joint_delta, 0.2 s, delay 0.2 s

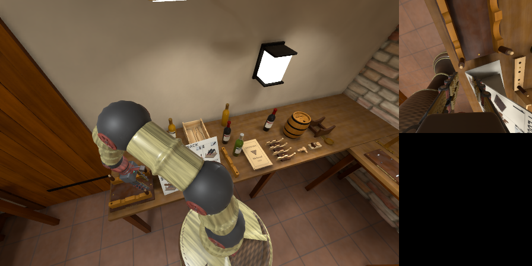R joints -12 18 37 94 -11 43 -22, 496 65 1011, -18 -17 -97, 68 -74 0, 36. Torso joints 379. Base. Camera 30 136 1867, 42 -50 -76, -76 -65 1

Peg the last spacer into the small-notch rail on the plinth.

R591419462533508554427500 B500500500
